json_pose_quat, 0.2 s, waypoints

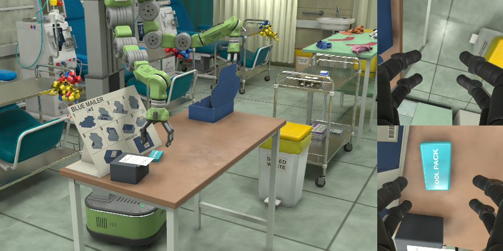R 456 -664 79, -2 -14 -99, 99 14 -4, 85, tips 19 -50 147, 18 51 147, -18 50 147, -18 -50 147. L 566 299 204, 6 -11 -99, 4 99 -11, 49, tips 18 33 146, 18 -33 146, -18 -33 147, -18 33 146. Base. Camera 1171 -2432 794, -29 90 -32, 95 31 0
{"right": {"position": [0.456, -0.664, 0.079], "rotation": [0.042, 0.652, 0.755, -0.060], "gripper": 0.085, "thumb": [0.019, -0.050, 0.147], "index": [0.018, 0.051, 0.147], "middle": [-0.018, 0.050, 0.147], "ring": [-0.018, -0.050, 0.147]}, "left": {"position": [0.566, 0.299, 0.204], "rotation": [0.033, 0.017, 0.998, -0.054], "gripper": 0.049, "thumb": [0.018, 0.033, 0.146], "index": [0.018, -0.033, 0.146], "middle": [-0.018, -0.033, 0.147], "ring": [-0.018, 0.033, 0.146]}, "base": [0.000, 0.000, 0.000]}

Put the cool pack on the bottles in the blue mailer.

{"right": {"position": [0.449, -0.655, 0.056], "gripper": 0.075, "thumb": [0.019, -0.045, 0.147], "index": [0.018, 0.046, 0.147], "middle": [-0.018, 0.045, 0.147], "ring": [-0.018, -0.045, 0.147]}, "left": {"position": [0.566, 0.298, 0.204], "rotation": [0.033, 0.017, 0.998, -0.055]}}
